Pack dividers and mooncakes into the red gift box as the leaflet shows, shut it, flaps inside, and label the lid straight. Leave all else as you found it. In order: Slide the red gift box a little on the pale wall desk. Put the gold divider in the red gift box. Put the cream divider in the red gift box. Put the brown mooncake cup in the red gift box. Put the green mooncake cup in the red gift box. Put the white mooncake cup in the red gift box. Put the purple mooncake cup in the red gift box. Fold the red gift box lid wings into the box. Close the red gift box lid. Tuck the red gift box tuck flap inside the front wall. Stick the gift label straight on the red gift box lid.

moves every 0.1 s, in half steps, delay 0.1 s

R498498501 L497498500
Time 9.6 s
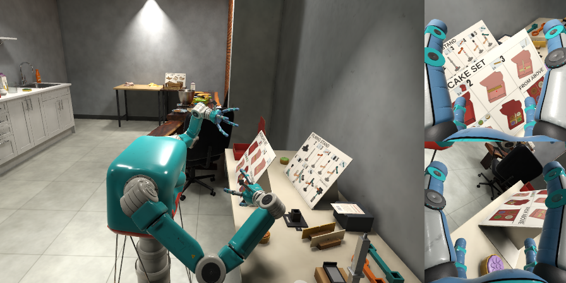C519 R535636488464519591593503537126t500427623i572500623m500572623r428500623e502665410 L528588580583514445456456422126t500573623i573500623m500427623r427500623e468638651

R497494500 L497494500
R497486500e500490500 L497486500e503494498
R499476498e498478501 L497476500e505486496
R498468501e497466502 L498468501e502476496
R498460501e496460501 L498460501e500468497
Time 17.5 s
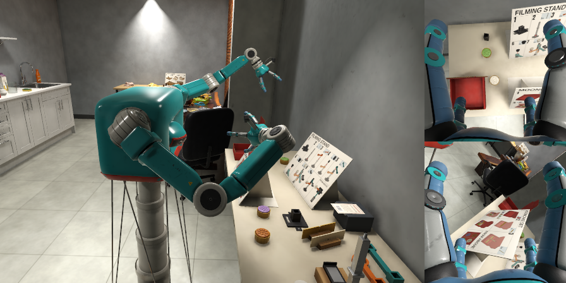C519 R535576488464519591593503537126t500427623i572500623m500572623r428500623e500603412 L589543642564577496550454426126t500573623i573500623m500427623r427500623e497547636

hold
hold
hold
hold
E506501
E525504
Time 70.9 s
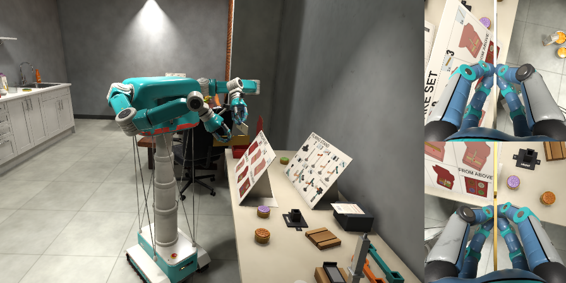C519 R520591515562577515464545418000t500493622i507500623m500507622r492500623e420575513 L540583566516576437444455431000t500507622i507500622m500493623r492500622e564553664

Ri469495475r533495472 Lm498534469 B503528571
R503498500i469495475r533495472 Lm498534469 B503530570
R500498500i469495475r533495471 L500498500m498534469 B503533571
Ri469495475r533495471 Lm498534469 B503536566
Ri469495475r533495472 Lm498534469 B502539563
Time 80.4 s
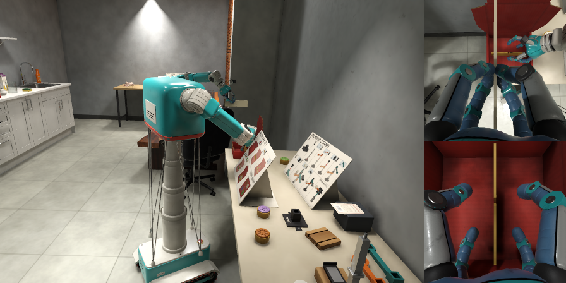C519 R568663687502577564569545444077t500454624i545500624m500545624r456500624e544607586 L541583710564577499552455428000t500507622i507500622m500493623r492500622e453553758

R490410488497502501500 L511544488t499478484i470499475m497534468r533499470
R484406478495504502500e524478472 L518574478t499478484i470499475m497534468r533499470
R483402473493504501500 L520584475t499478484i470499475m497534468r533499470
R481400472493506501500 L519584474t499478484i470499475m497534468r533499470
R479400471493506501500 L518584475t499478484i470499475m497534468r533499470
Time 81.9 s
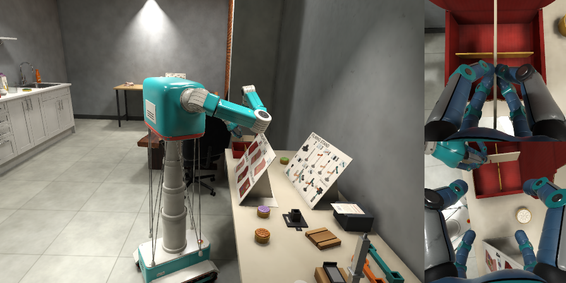C519 R560601651508587549559536428084t500451623i549500623m500549624r451500623e561583557 L558646693564577498552455428000t500507622i507500622m500493623r492500622e469593739

R499490395491506500500e489488410 L500508496t499478484m497534468r533499470
R498492397493506501500 Lt499478484i470499475m497534467r533499469
R499492395493506501500 Lt499478484i470499475m497534467r533499469
R501492396492504502500 Lt499478484i471499476m497534468r533499470
R501492396492504502500 Lt499478484i471499476m497534468r533499470
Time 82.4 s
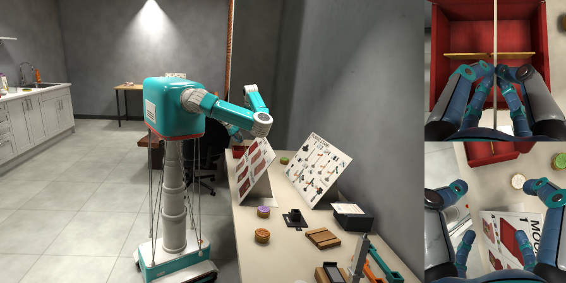C519 R560599623511590543555531422084t500451623i549500623m500549624r451500623e556578531 L559649692564577498552455428000t500507622i507500622m500493623r492500622e469594738

R501492396493506501500 Lt499478484i471499476m497534468r533499470
R499492395493506501500 Lt499478484i471499475m497534467r533499469
R499494395493506501500 Lt499478484i471499475m497534467r533499469
R501494396493506501500e423448411 Lt499478484i471499476m497534468r533499470
R501492401493506501500e421458424 Lt499478484i471499476m497534468r533499470
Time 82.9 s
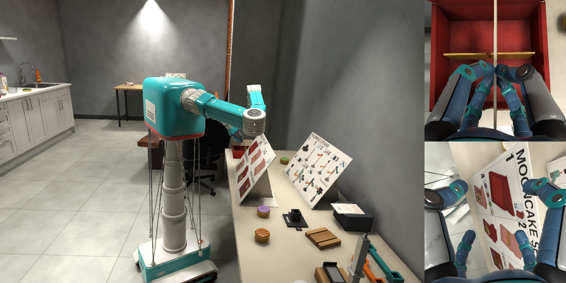C519 R560598597512592537551526418084t500451623i549500623m500549624r451500623e543569509 L559649692564577498552455428000t500507622i507500622m500493623r492500622e469594738

R499492404493506501500e426494443 Lt499478484i471499476m497534468r533499470
R501492401493506501500e430532453 Lt499478484i471499475m497534467r533499469
R501494396493506501500e429538460 L498498499t499478484i471499475m497534467r533499469
R502496394492508502500e432538466 Lt499478484i471499476m497534468r533499470
R500494394492508502500e436542475 Lt499478484i471499476m497534468r533499470
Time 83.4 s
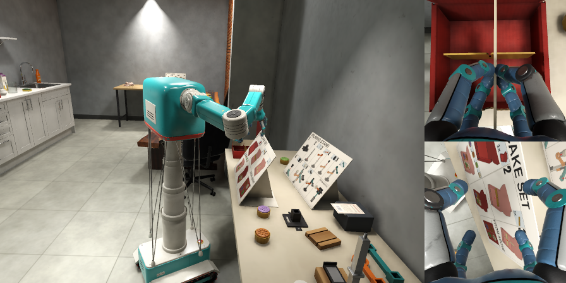C519 R560597571513594531547522414084t500451623i549500623m500549624r451500623e522569493 L559650692564577498552455428000t500507622i507500622m500493623r492500622e469594738

R500494394493506501500e440538481 Lt499478484i471499476m497534468r533499470
R501494392491506500500e435510477 Lt499478484i471499475m497534467r533499469
R501494392490508502500e435490474 Lt499478484i471499475m497534467r533499469
R499494395492508502500e433476473 Lt499478484i471499476m497534468r533499470
R500494394493506501500e434472479 Lt499478484i471499476m497534468r533499470
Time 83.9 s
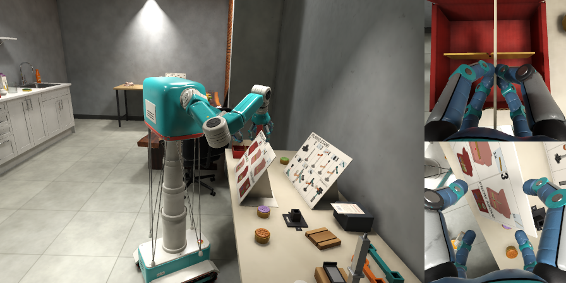C519 R561595539513597523541516410084t500451623i549500623m500549624r451500623e501573485 L559649692564577498552455428000t500507622i507500622m500493623r492500622e469594738

R500494394491506500500e448480486 Lt499478484i471499476m497534468r533499470
R499494395491506500500e461496493 Lt499478484i471499476m497534467r533499469
R501494396493506501500 Lt499478484i471499476m497534467r533499469
R501494396493506501500 Lt499478484i471499476m497534468r533499470
R497500399492506502500 Lt499478484i471499476m497534468r533499470
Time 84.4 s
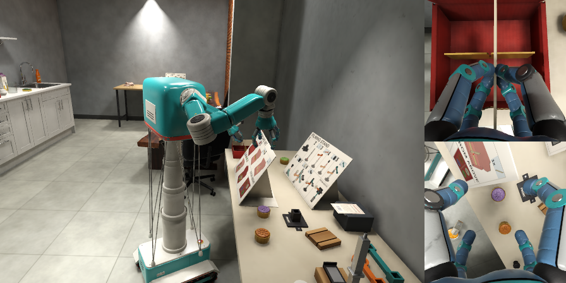C519 R561593513514598517537511408084t500451623i549500623m500549624r451500623e491571483 L559649693564577498552455428000t500507622i507500622m500493623r492500622e469594738

R498508406490506502500 Lt499478484i471499476m497534468r533499470
R496518414491508500500 Lt499478484i471499476m497534467r533499469
R494532422491508500500 Lt499478484i471499476m497534467r533499469
R492544430493506501500 Lt499478484i471499476m497534468r533499470
R491556441493506501500 Lt499478484i471499476m497534468r533499470
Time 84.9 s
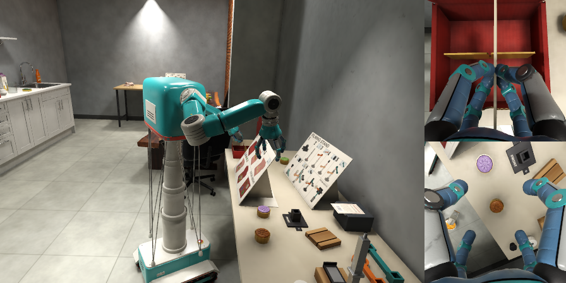C519 R561598488514599509531504405084t500451623i549500623m500549624r451500623e486572482 L559649692564577498552455428000t500507622i507500622m500493623r492500622e469594738

R489568449493506501500 Lt499478484i471499476m497534467r533499469
R487580457491506500500 Lt499478484i471499476m497534467r533499469
R486590463491506500500e476542510 Lt499478484i471499476m497534467r533499469
R484594466493506501500e482548513 Lt499478484i471499476m497534468r533499470
R485596469493506501500e484546514 Lt499478484i471499476m497534468r533499470
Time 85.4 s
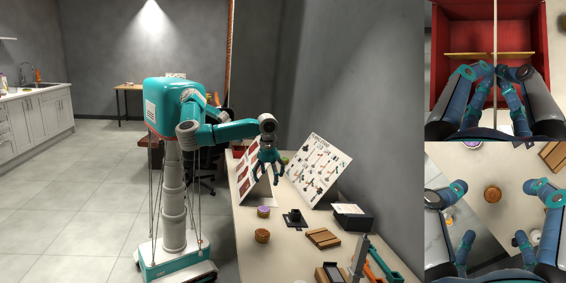C519 R557620474513599501525497403084t500451623i549500623m500549624r451500623e479582484 L559649693564577498552455428000t500507622i507500622m500493623r492500622e469594738

R485596469493506501500 Lt499478484i471499476m497534467r533499469
R485594469493506501500 Lt499478484i471499476m497534467r533499469
R485596469493506501500 Lt499478484i471499476m497534467r533499469
R487590470493504501500 Lt499478484i471499476m497534468r533499470
R490554481496502500500 Lt499478484i471499476m497534468r533499470
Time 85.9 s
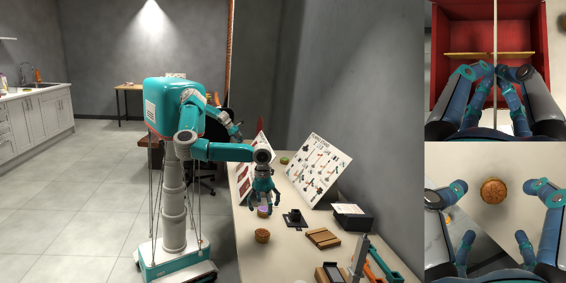C519 R553647465512599494520492402084t500451623i549500623m500549624r451500623e477591488 L559649692564577498552455428000t500507622i507500622m500493623r492500622e469594738

Lt499478484i471499476m497534467r533499469
Lt499478484i471499476m497534467r533499469
Lt499478484i471499476m497534467r533499469
Lt499478484i471499476m497534467r533499469
Lt499478484i471499476m497534467r533499469
R498498499 L500498500t499478484i471499476m497534467r533499469
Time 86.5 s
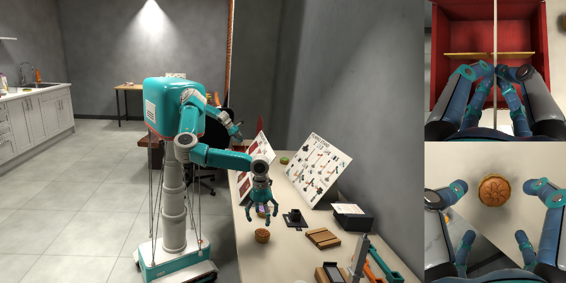C519 R552652463512599492519490402084t500451623i549500623m500549624r451500623e477592488 L559649692564577498552455428000t500507622i507500622m500493623r492500622e469594738

R499498497 L501498498t499478484i471499476m497534467r533499469
Lt499478484i471499476m497534467r533499469
Lt499478484i471499476m497534467r533499469
Lt499478484i471499476m497534467r533499469
Lt499478484i471499476m497534467r533499469
R503512499 Lt499478484i471499476m497534467r533499469
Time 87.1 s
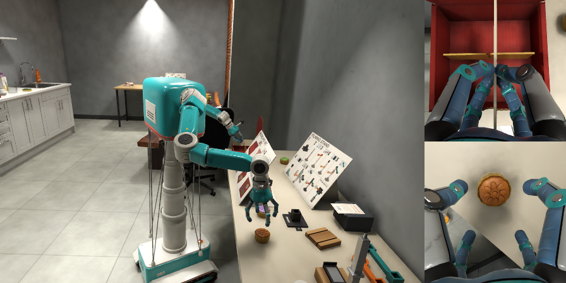C519 R552652463512599492519490402084t500451623i549500623m500549624r451500623e477592488 L559649692564577498552455428000t500507622i507500622m500493623r492500622e469594738

R507534495e515522510 Lt499478484i471499476m497534467r533499469
R511546492e518528514 Lt499478484i471499476m497535467r533499469
R507546495 L500498500t499478484i471499476m497535467r533499469
R503540499 Lt499478484i471499476m497535467r533499469
R500536500 Lt499478484i471499476m497535467r533499469
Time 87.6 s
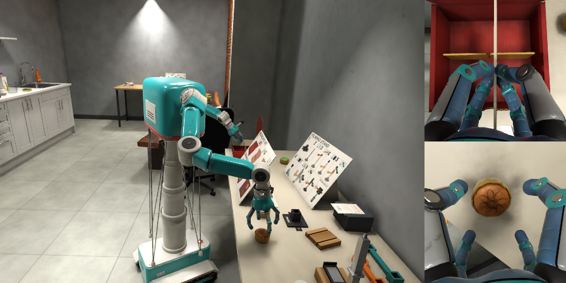C519 R554662462512599492519490402084t500451623i549500623m500549624r451500623e481598491 L559649692564577498552455428000t500507622i507500622m500493623r492500622e469594738

R500534500 Lt499478484i471499476m497535467r533499469
R500534500 Lt499478484i471499476m497535467r533499469
R500526500 Lt499478484i471499476m497535467r533499469
Lt499478484i471499476m497535467r533499469
R498500499 Lt499478484i471499476m497535467r533499469
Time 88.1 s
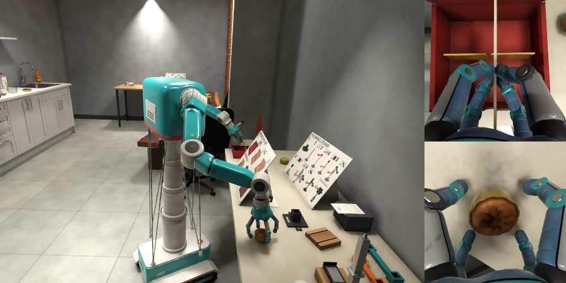C519 R554670462512599492519490402084t500451623i549500623m500549624r451500623e483601492 L559649692564577498552455428000t500507622i507500622m500493623r492500622e469594738

Lt499478484i471499476m497535467r533499469
Lt499478484i471499476m497535467r533499469
Rt500505500i495500500m500496500r505500500 Lt499478484i471499476m497535467r533499469
Lt499478484i471499476m497535467r533499469
Ri495500500m500496500r505500500 Lt499478484i471499476m497535467r533499469
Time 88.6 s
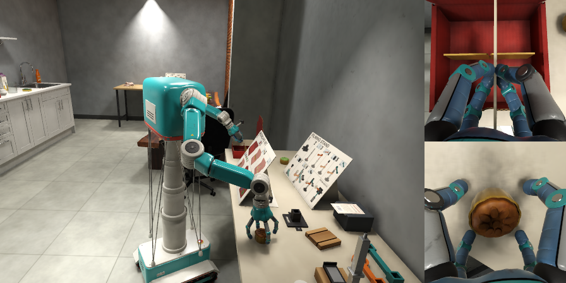C519 R554670462512599492519490402081t500453623i547500623m500548624r453500623e483601492 L559649692564577498552455428000t500507622i507500622m500493623r492500622e469594738

Rt500505500i495500500m500495500r505500500 Lt499478484i471499476m497535467r533499469
Rt500505500i495500500m500495500r505500500 Lt499478484i471499476m497535467r533499469
Rt500505500i495500500m500495500r505500500 Lt499478484i471499476m497535467r533499469
Rt500505500i495500500m500495500r505500500 Lt499478484i471499476m497535467r533499469
Rt500505500i495500500m500495500r505500500 Lt499479484i471499476m497535467r533499469
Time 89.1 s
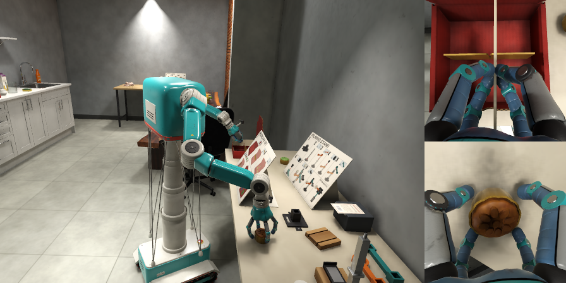C519 R554670462512599492519490402067t500460623i541500623m500541624r460500623e483601492 L559649692564577498552455428000t500507622i507500622m500493623r492500622e469594738

Rt500506500i495500500m500495500r505500500 Lt499479484i471499476m497535467r533499469
Rt500506500i495500500m500494500r505500500 Lt499478484i471499476m497535467r533499469
Rt500506500i495500500m500494500r505500500 Lt499478484i471499476m497535467r533499469
Rt500501500i495500500m500497500r501500500 Lt498479484i471499476m497535467r533499469
Rt500505498i495500499m500494498r506500498 Lt498479484i471499476m497535467r533499469
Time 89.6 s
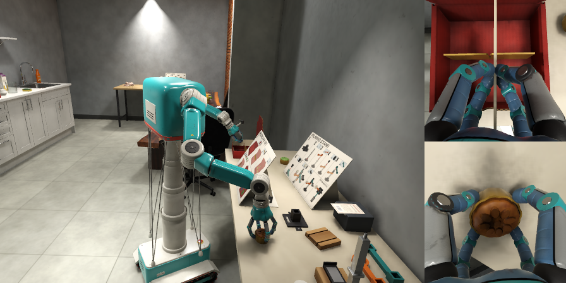C519 R554670462512599492519490402056t500467624i535500623m500536624r465500624e483601492 L559649692564577498552455428000t500507622i507500622m500493623r492500622e469594738

Rt500513495i484500495m500482494r518500494 Lt498479484i471499476m497535467r533499469
Rt500521492i474500490m500472489r528500489 Lt498478484i471499476m497535467r533499469
Rt500523491i470500487m500469487r531500487 Lt498479484i471499477m497535467r533499469
Ri471500488r530500488 Lt498479484i471499477m497535467r533499469
Lt498479484i471499477m497535467r533499469
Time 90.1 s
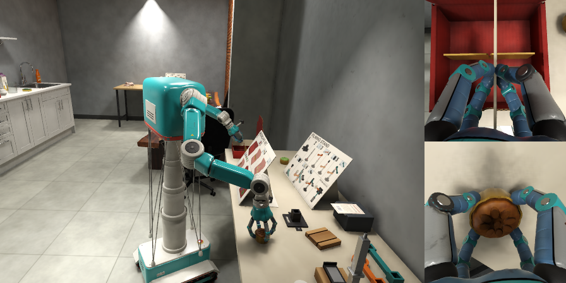C519 R554670462512599492519490402053t500468623i533500623m500534623r467500623e483601492 L559649692564577498552455428000t500507622i507500622m500493623r492500622e469594738

Lt498479484i471499477m497535467r533499469
Lt498479484i471499477m497535467r533499469
Lt498479484i471499477m497535467r533499469
Lt498479484i471499477m497535467r533499469
Lt498479484i471499477m497535467r533499469
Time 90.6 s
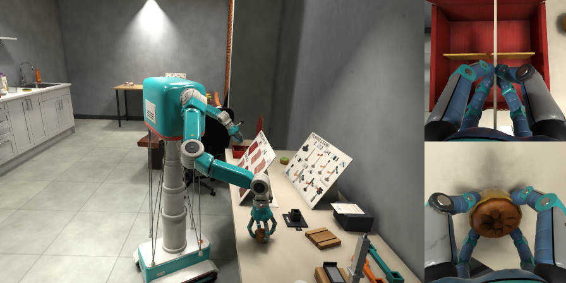C519 R554670462512599492519490402052t500468623i533500623m500534623r467500623e483601492 L559649692564577498552455428000t500507622i507500622m500493623r492500622e469594738

Lt498479484i471499477m497535467r533499469
Lt498479484i471499477m497535467r533499469
R497488501 L482486500t498479484i471499477m497535467r533499469
R497474501 L455466499t498479484i471499477m497535467r533499469
R498460499e492490494 L437452498t498479484i471499477m497535467r533499469
